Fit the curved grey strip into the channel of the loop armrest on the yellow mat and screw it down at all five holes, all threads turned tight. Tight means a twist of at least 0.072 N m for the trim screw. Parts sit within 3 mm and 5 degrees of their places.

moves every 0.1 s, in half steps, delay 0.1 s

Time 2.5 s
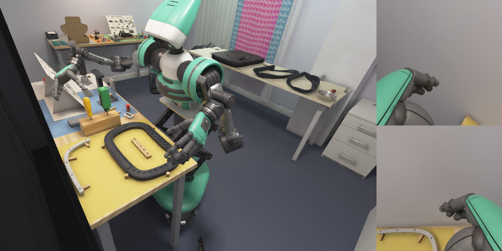C534 R377602452550561438416515447096t515488623i521606624m504606625r487607622l472604602e396605570 L495593365419559495495501600096t515512623i521394624m504394625r487393622l472396602e562637428

hold
R500490500
R500474500
R500452500
R501434502
R501426502
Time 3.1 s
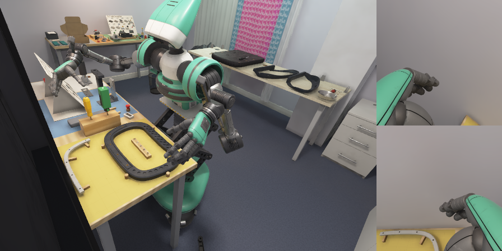C534 R377596452550561438416515447096t515488623i521606624m504606625r487607622l472604602e394604569 L495593365419559495495501600096t515512623i521394624m504394625r487393622l472396602e562637428

R501426502
R500438500
R500452500
R500470500
hold
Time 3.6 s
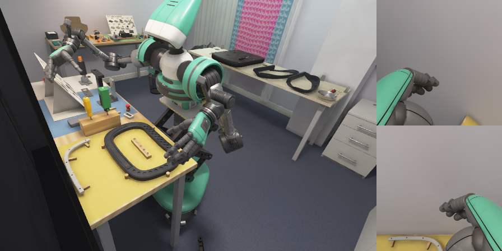C534 R377581453550561439416515447096t515488623i521606624m504606625r487607622l472604602e390599562 L495593365419559495495501600096t515512623i521394624m504394625r487393622l472396602e562637428

hold
hold
B499500500
B491500500
B476500500
B460500500
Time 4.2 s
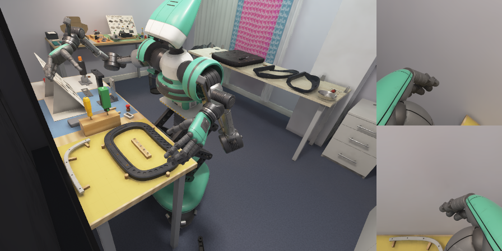C534 R377580453550561439417515447096t515488623i521606624m504606625r487607622l472604602e391599562 L495593365420559496495501600096t515512623i521394624m504394625r487393622l472396602e563637428

B447500500
B440499500
B438499500
B442499500
B451500500
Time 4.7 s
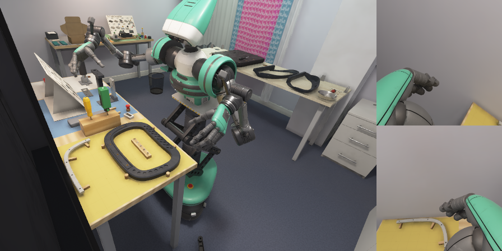C534 R398579470550561439417515447096t515488623i521606624m504606625r487607622l472604602e410599579 L515592383419559495495501600096t515512623i521394624m504394625r487393622l472396602e582637445

B464500500
R497502495 B479500500
B493502504
B500510515
B501520532
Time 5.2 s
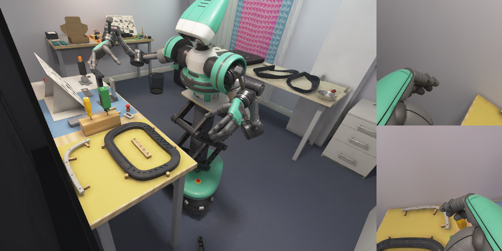C534 R411579481550561438417515447096t515488623i521606624m504606625r487607622l472604602e422599589 L528592394419559495494501600096t515512623i521394624m504394625r487393622l472396602e595637456

B499531548
B498538562
L511500498 B497544570
B497546575
B498546574
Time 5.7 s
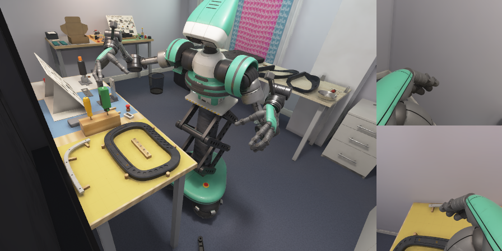C534 R432580448560561448427515433096t515488623i521606624m504606625r487607622l472604602e425599557 L563593382421559481477501597096t515512623i521394624m504394625r487393622l472396602e618637455

B498543569
B498537559
B499528546
B500518530
hold
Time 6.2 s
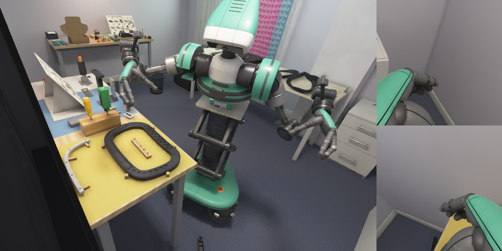C534 R470580412570562463444515419096t515488623i521606624m504606625r487607622l472604602e438599518 L612593378427559465456500590096t515512623i521394624m504394625r487393622l472396602e648637462

hold
hold
hold
hold
hold
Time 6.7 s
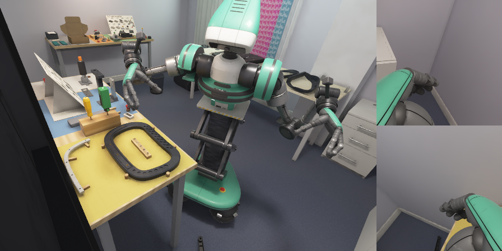C534 R472580410571561464445515418096t515488623i521606624m504606625r487607622l472604602e439599515 L614592378428559463454501589096t515512623i521394624m504394625r487393622l472396602e651637463

hold
hold
hold
R502498499499500498500
R508494498499500494500
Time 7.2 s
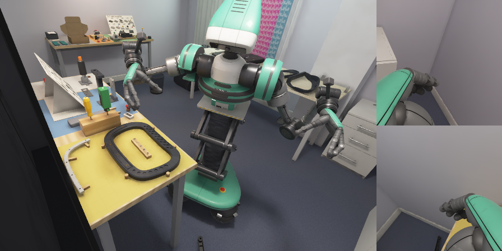C534 R472580410571561464445515418096t515488623i521606624m504606625r487607622l472604602e439599514 L615593378428559463454501589096t515512623i521394624m504394625r487393622l472396602e651637463

R516488495497500483500e500502500
R525478492494500471500e501502502
R535468488493500458500e501502502
R543456486492502444500e502504499
R545446486493502431500e502508499
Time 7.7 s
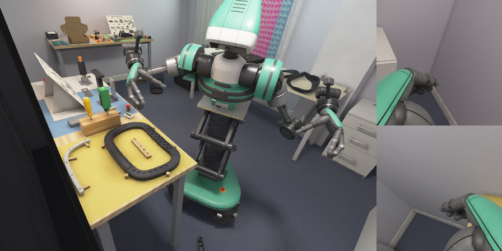C534 R477575408581546462449522417096t515488623i521606624m504606625r487607622l472604602e439599514 L615592378428559463454501589096t515512623i521394624m504394625r487393622l472396602e651637463

R543432486495500416500e502508499
R532420487497500403500e503508501
R517412490501500391500e503510501
R498408489507498381500e504512500
R474410488512496371500e504512500
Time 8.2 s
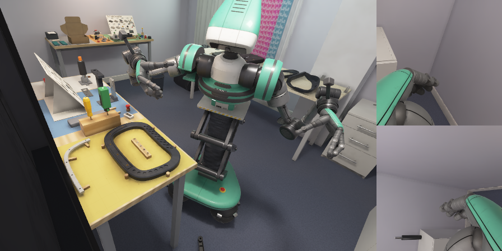C534 R487555405589478461476550417096t515488623i521606624m504606625r487607622l472604602e440601514 L615593378428559463454501589096t515512623i521394624m504394625r487393622l472396602e651637462

R447418486516494361500e504512500
R420438481520492354500e506516499
R395462475524490347500e506516499
R379494471523488343500e506514501
R367530471523490338500e505514504
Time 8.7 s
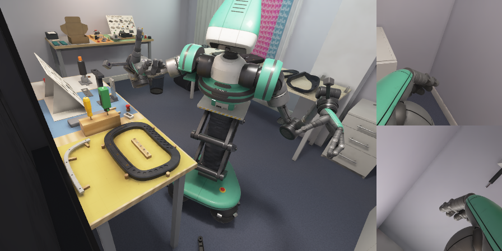C534 R469534400516413453548548427096t515488623i521606624m504606625r487607622l472604602e441604514 L615593378428559463454501589096t515512623i521394624m504394625r487393622l472396602e651637462

R362568474521492339500e505514509
R368596485518498341500e504514514
R379618497514504346500e503512517
R396634510511510353500e503508520
R415644522504518361500e502508522
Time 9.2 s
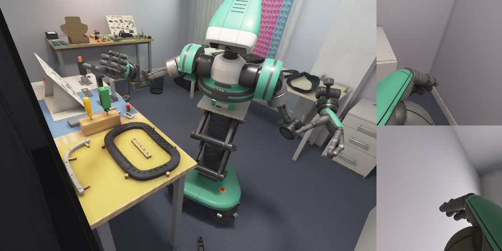C534 R433555394425473440566468432096t515488623i521606624m504606625r487607622l472604602e442608516 L615593378428559463454501589096t515512623i521394624m504394625r487393622l472396602e651637463

R437646532502524370500e503506520
R456644539501530380500e502506518
R472632546502534393500e502504515
R485622549504538406500e501504513
R497604549502538419500e502502511
